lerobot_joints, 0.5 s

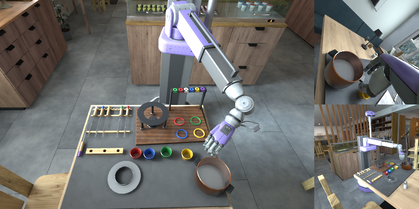R joints -30 79 195 -50 -66 77, 751 246 153, 12 -19 -97, 83 -52 20, 34, tips 15 23 122, 21 72 123, 4 72 123, -13 73 120, -27 74 108. Torso joints 697. Base. Camera 1182 55 841, -68 -11 -72, -19 98 3
{"j1.pos": -29.7, "j2.pos": 79.0, "j3.pos": 195.5, "j4.pos": -49.9, "j5.pos": -66.0, "j6.pos": 76.6, "grip.pos": 36, "thumb_x.pos": 15.3, "thumb_y.pos": 23.2, "thumb_z.pos": 122.3, "index_x.pos": 21.2, "index_y.pos": 72.2, "index_z.pos": 122.9, "middle_x.pos": 4.1, "middle_y.pos": 72.1, "middle_z.pos": 123.0, "ring_x.pos": -12.7, "ring_y.pos": 72.6, "ring_z.pos": 119.8, "little_x.pos": -27.4, "little_y.pos": 74.3, "little_z.pos": 107.7, "t1.pos": 696.9, "forward.pos": 0.0, "left.pos": 0.0, "turn_left.pos": 0.0}

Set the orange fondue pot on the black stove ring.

{"j1.pos": -34.4, "j2.pos": 78.0, "j3.pos": 291.8, "j4.pos": -54.7, "j5.pos": -79.6, "j6.pos": 96.4, "grip.pos": 37, "thumb_x.pos": 15.4, "thumb_y.pos": 23.2, "thumb_z.pos": 122.4, "index_x.pos": 21.2, "index_y.pos": 72.4, "index_z.pos": 123.0, "middle_x.pos": 4.2, "middle_y.pos": 72.3, "middle_z.pos": 123.1, "ring_x.pos": -12.7, "ring_y.pos": 72.6, "ring_z.pos": 119.8, "little_x.pos": -27.1, "little_y.pos": 74.0, "little_z.pos": 108.1, "t1.pos": 696.9, "forward.pos": -0.1, "left.pos": 0.0, "turn_left.pos": 0.0}
